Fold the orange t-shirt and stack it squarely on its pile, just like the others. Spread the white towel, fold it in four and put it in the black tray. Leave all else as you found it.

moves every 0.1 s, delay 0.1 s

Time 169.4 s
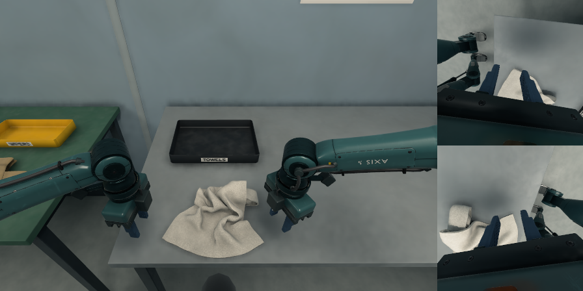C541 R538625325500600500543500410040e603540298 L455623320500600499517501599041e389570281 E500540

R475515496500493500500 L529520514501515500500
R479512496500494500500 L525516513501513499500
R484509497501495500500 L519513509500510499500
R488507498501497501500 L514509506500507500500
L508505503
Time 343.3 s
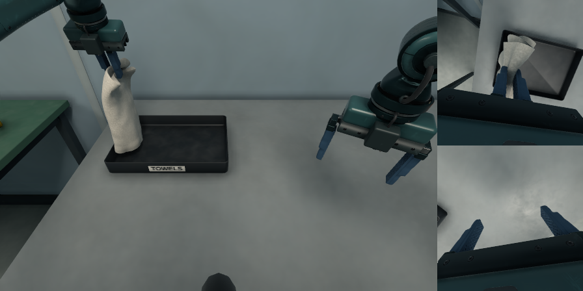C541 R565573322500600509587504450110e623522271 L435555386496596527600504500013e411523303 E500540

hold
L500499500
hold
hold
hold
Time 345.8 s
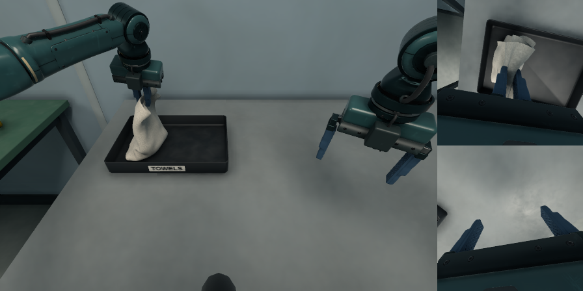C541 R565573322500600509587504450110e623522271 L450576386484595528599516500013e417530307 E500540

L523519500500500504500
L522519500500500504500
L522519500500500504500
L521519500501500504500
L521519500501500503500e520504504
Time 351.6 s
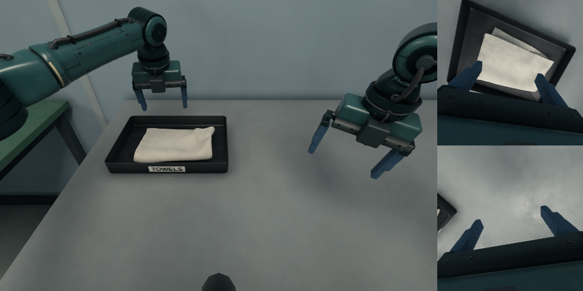C540 R562576329490599512588514455110e623524272 L462577385496597524599500516106e424533309 E500540

R490507524503495510500 L474504497499484495500
R490506524504494510500 L473503497499484495500
R490506524504494510500 L473504496499484495500
R491508524504495510500 L473504497499483496500
R491507524503495510500 L474504497499484496500
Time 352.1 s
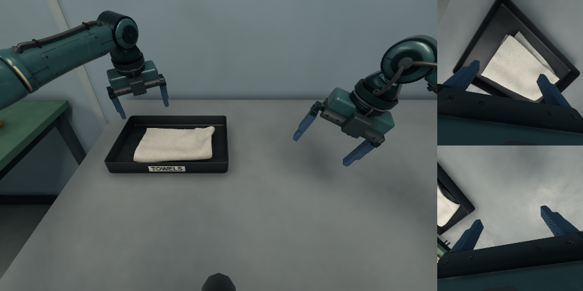C541 R557579342471594515588533466110e622528276 L448579383498598521589492544110e414534306 E500540

R491507524503495510500e494506510 L474505497498484495500
R490507524504495510500 L473505497498484495500
R490507524504495510500 L473504497499483495500
R491507524504495510500 L474504496499483495500
R491507524503494510500 L474504496499484495500
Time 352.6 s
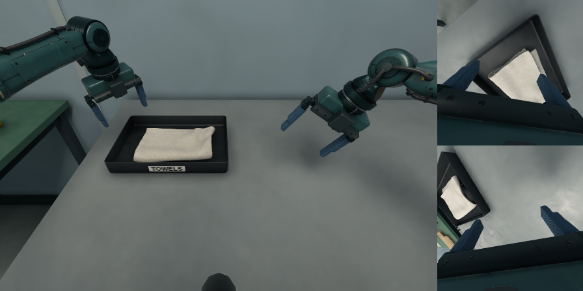C541 R552583355453586517583550476110e619533282 L434581382501598519571486569110e406537302 E500540

R491507524503494510500 L473504497498484495500
R490507524504495510500 L473504497499484495500
R490507524504495510500 L474504497499484496500e488500491
R491507524504495510500 L473504497499484496500e489499492
R491507524503495510500 L474504497499484495500
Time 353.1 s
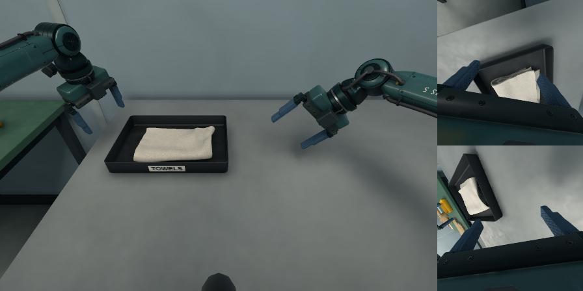C540 R547586368436575517574566489110e613540289 L420583380504598518546482587110e399538298 E500540

R491506524503495510500e479515517 L474505497498484495500
R491506521503496509500e479511517 L477504497499485496500
R493505518503497508500e481513513 L480503498499488497500
R495504514502497505500e482516510 L485502498499491497500
R496502510502498504500e486517507 L489501499500494498500
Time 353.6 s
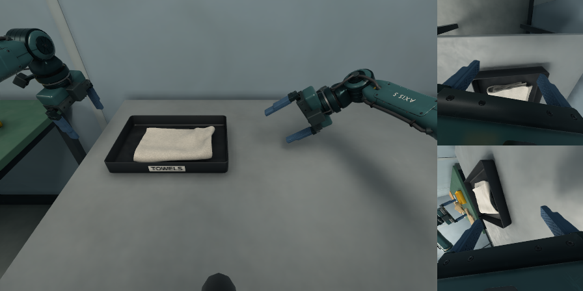C540 R543589379424563514563577498110e602549297 L408586379507598517520482596110e394539295 E500540

R498502505e493511503 L495501499500497499500
Re498505501 L499500500
hold
R500500500
L501500500500500500495
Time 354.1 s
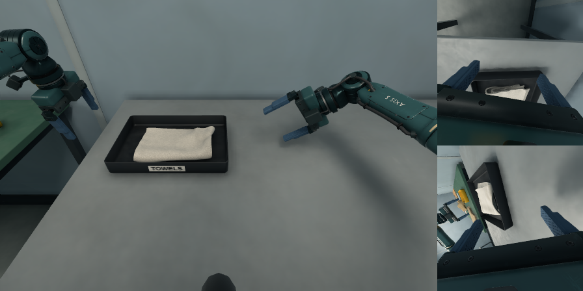C541 R542589381422561514561579500110e598553299 L406586379508598517516482597110e394539294 E500540

L503500500501503501500
L506500501501506501495
L510501502502510502500
L513501504502512502495
L515501504503514502500
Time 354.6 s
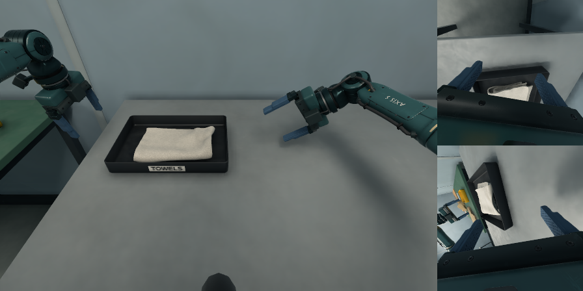C541 R542589381422561514561579500110e598553299 L409586379508598519527480594096e394539294 E500540

L516502504503516503495
L515503504503516503500
L516503504503516503495
L516503504503516502500
L516503504503516502495
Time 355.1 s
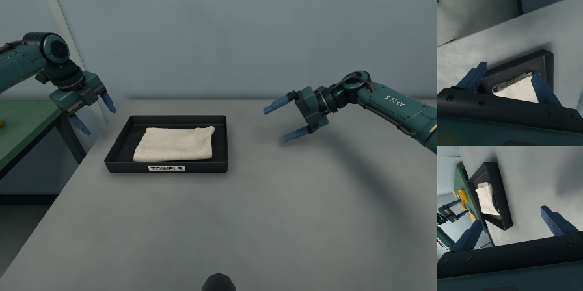C541 R542589381422561514561579500110e598553299 L418587381509597521553477582086e396540296 E500540

L515504504503516503500
L515505504503516503495
L516505505503516503500
L516505505503516503495
L515505505503516503500
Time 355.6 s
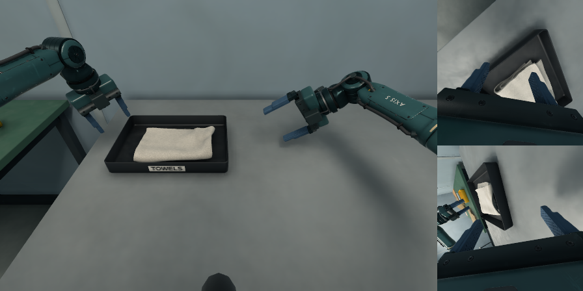C541 R542589381422561514561579500110e598553299 L426589384510597523576477561071e399542298 E500540

L515505504503516502495
L515505504504516502500e504501503
L515507504504515503495e505501504
L515508505504515504500e507502505
L515510505504516504495e506504503
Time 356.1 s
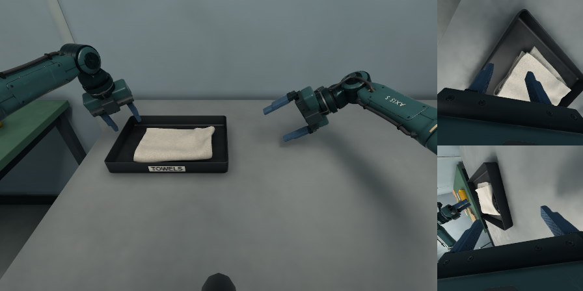C540 R542589381422561514561579500110e598553299 L434593386512596526591479535061e402543300 E500540

L514511505504516503500
L514512504504515503495
L513511504504513503500
L511509504503512502495
L508508503502509502500
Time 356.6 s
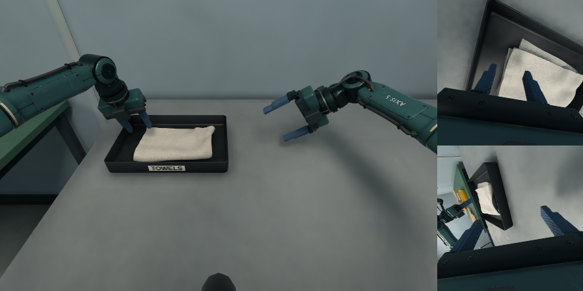C541 R542589381422561514561579500110e598553299 L441598388514595529598483508047e405546302 E500540

L505506502501506501494
hold
L501500501501501500500
hold
L500500500
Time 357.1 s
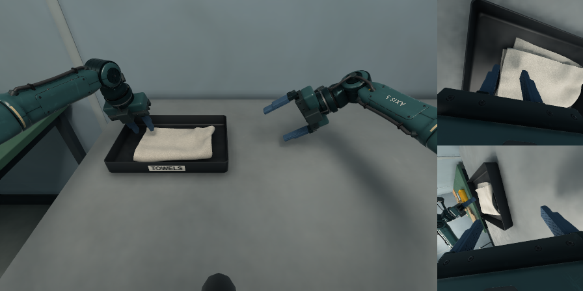C541 R542589381422561514561579500110e599553299 L443600389515594529599484500040e407547303 E500540

L499500500500500500504
L499502500
L500504500500499499500
L501508500500499498500
L501510500499500497500
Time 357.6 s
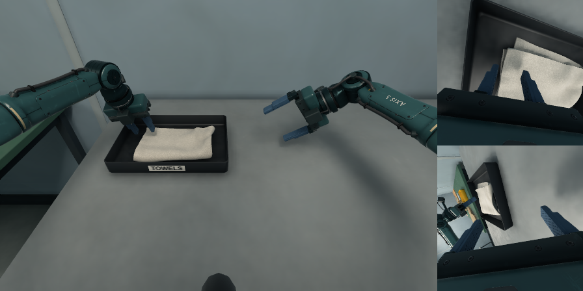C541 R542589381422561514561579500110e598553299 L443601389516594530599483500044e407548303 E500540

L501512500499500496500
L502511501500500496500
L501508501
L501505500500500499500
L501502500
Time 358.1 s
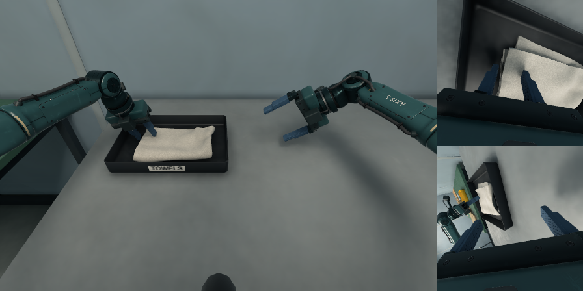C541 R542589381422561514561579500110e599553299 L444606389521593529598478500044e407551302 E500540

L500501500
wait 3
L500501500
L500502500
L500503500
L500503500
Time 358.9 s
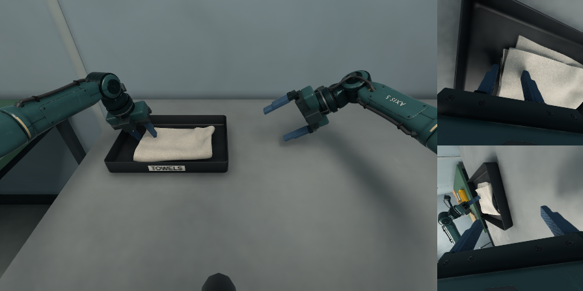C541 R542589381422561514561579500110e598553299 L444607389521593529598478500044e407552302 E500540

L500503500
L500503500
L500503500
L500503500
L500503500
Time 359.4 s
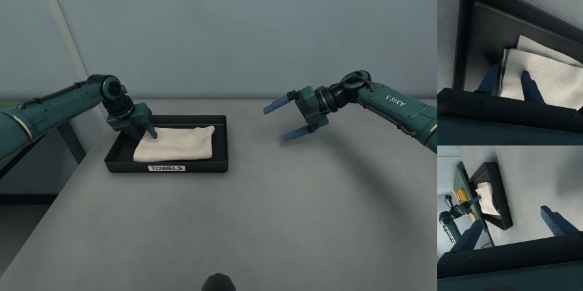C540 R542589381422561514561579500110e598553299 L444608389521593529598478500044e407552302 E500540

hold
L500502500
hold
L500502500
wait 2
L500501500500500502500
L499501500500500504500
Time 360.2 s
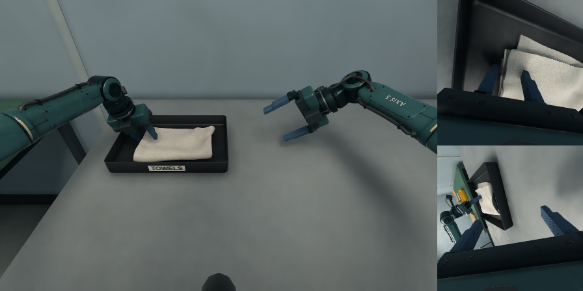C540 R542589381422561514561579500110e598553299 L444609389521593529597478500044e407553302 E500540

L500500500500500506500
L500500500500500506500
hold
hold
hold
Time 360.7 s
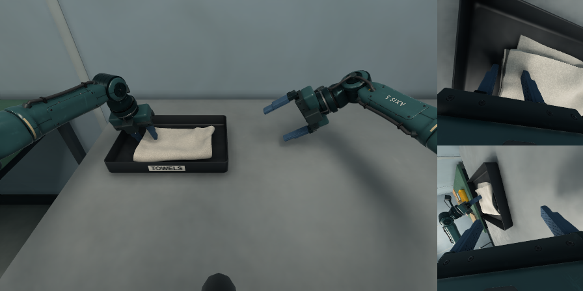C540 R542589381422561514561579500110e598553299 L444609389515594529599485500044e408551303 E500540

L501501500500500501497
L502501500500501501496
L503501500
L503501500499500500497
L504501500
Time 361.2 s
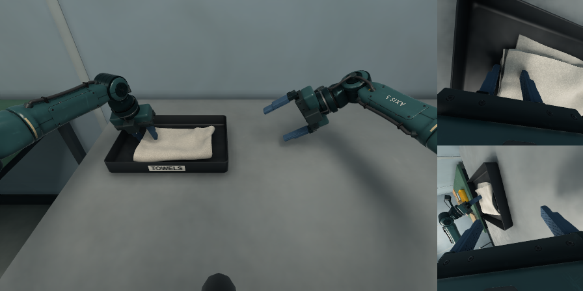C540 R542589381422561514561579500110e598553299 L445609389514595529599485499037e409551303 E500540

L504501500500500500497
L504501500
L504501500500500500497
L504501500
L504501500500500500497
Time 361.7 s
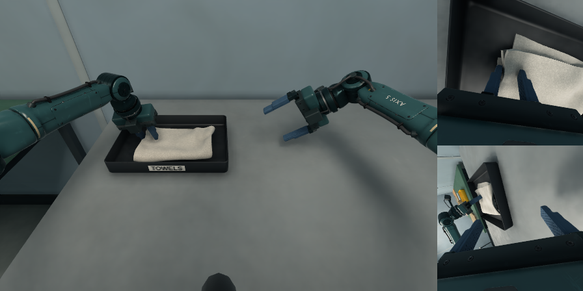C540 R542589381422561514561579500110e598553299 L446608389514595529599485500030e409551304 E500540

L505501500
L504501500500500500497
hold
L502502500500500500497
hold
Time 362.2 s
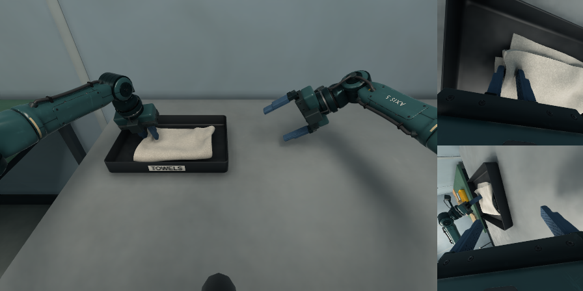C540 R542589381422561514561579500110e598553299 L447608389514594530599485500021e410551304 E500540

L501502500499500500497
hold
L500502500500500500497
hold
L500502500500500500497
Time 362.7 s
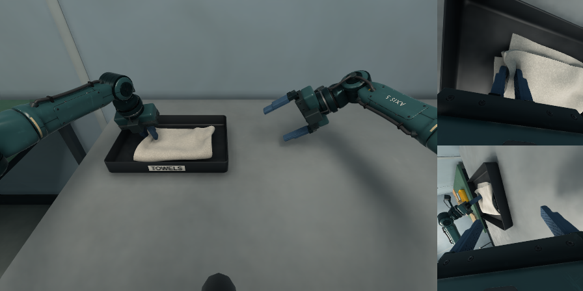C540 R542589381422561514561579500110e598553299 L447608389514594529599485500017e410551304 E500540

hold
L501502500500500500496
hold
L500503500499500500497
hold
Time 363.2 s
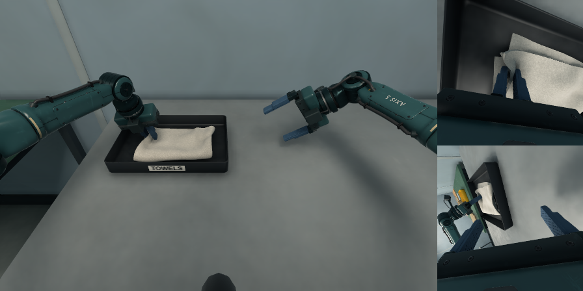C540 R542589381422561514561579500110e598553299 L448608389514594530599485500010e410551304 E500540

L500503500500500500497
hold
L500503500
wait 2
L500500500
L500497499
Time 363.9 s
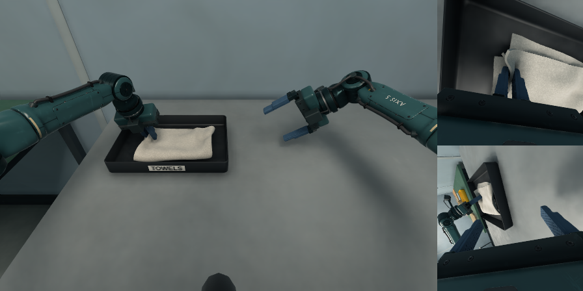C540 R542589381422561514561579500110e598553299 L448608389514594530599485500009e410551304 E500540

L501493498499501500500
L502490497499501500497
L503487496
L503486494
L504486491
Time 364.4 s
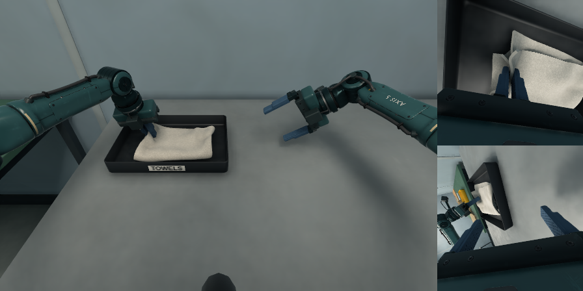C541 R542589381422561514561579500110e598553299 L448604388514595528599485500007e409549303 E500540

L505487490
L504491491
L502496494
L498504497
L495511499e497501498
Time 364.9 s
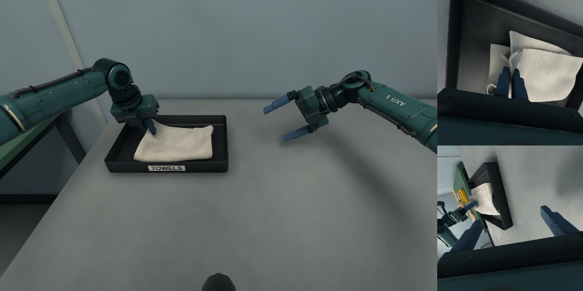C540 R542589381422561514561579500110e598553299 L450599384514595529599485500007e405547302 E500540

L494515500
L494515500
L496514501
L497511502
L499508501
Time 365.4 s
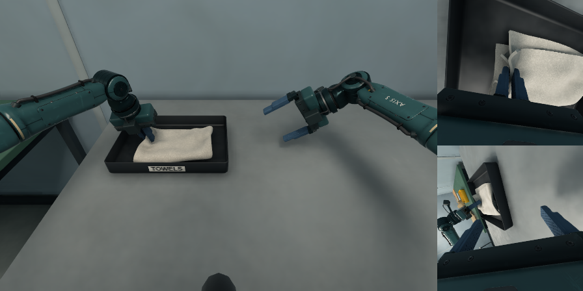C541 R542590381422561514561579500110e598553299 L448606384515595529599485500007e404550301 E500540

L499506501
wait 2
L500502500
hold
L499502500500500500540
L498501500500500500540
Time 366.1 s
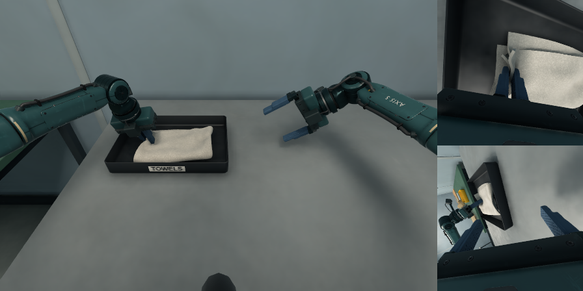C540 R542590381422561514561579500110e598553299 L447608384515595529599485500007e405551301 E500540

L496501501500500500539
L496499501
L495498501
L495498500
L495498500
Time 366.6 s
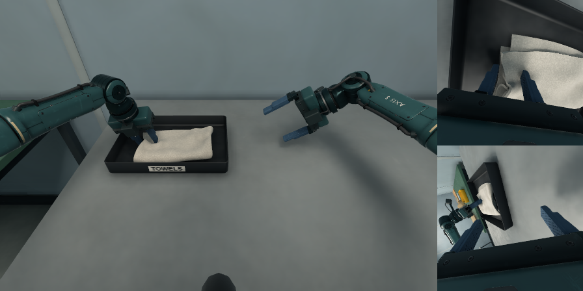C541 R542590381422561514561579500110e598553299 L445608384515595529599485500047e404551301 E500540

L495498501
L495498501
L496499501501499500500
hold
L500500500500500500500
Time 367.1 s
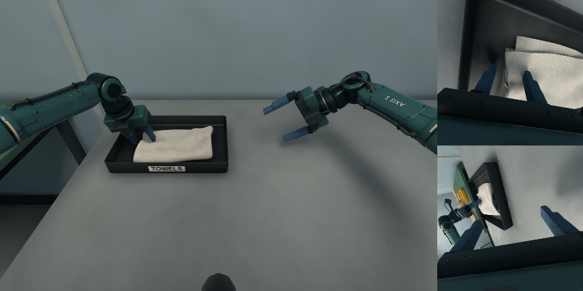C541 R542590381422561514561579500110e598553299 L443607385515595529599485500050e403551300 E500540

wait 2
L500500500
L500499500
L500494500
L500488500
L500481500
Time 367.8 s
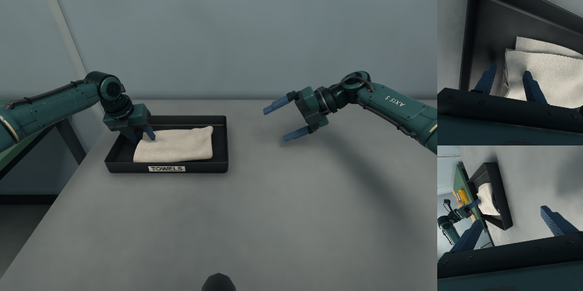C541 R542590381422561514561579500110e598553299 L443605385515595529599485500050e403550300 E500540

L501477500500500501500
L506476500500500504500
L512479499500500507500
L521482499500500509500
L526484499500500509500e520484512
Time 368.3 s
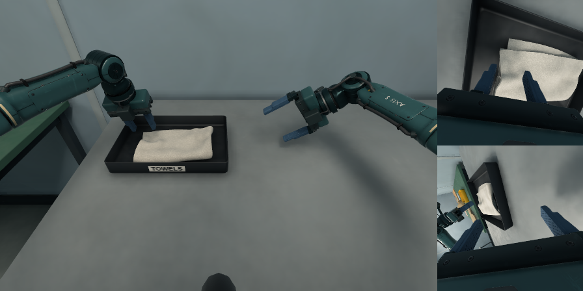C541 R542590381422561514561579500110e598553299 L446594384508595530600491500050e404545301 E500540

L523489499500500506500
L515493500500500504500
L507498500
hold
hold
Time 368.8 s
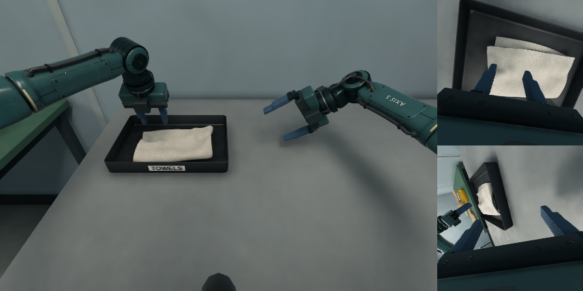C541 R542589381422561514561579500110e598553299 L455589384500595530600500500050e412540305 E500540

L500500500
R500500499 L501500500500500500503
R503499496498501498500 L506500500500500501500
R508497491496503496500 L511500500500500503496
R512494486494506493500 L517500499499501504500
R515493482492507491500 L521501499499501505496
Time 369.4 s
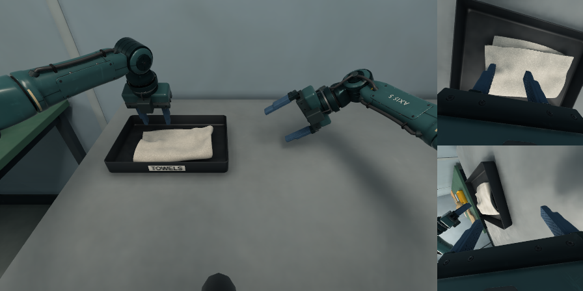C541 R544589379424563514564577496110e601552298 L457589384498595530600502500052e414540306 E500540

R516493479491508489500 L524502499500500506500
R517494478491509489500 L526502499500500506500
R517494478490509489500 L525502499500500506500
R516493477490509489500 L524503499500500507500
R514493478490509488500 L522504500500500507500
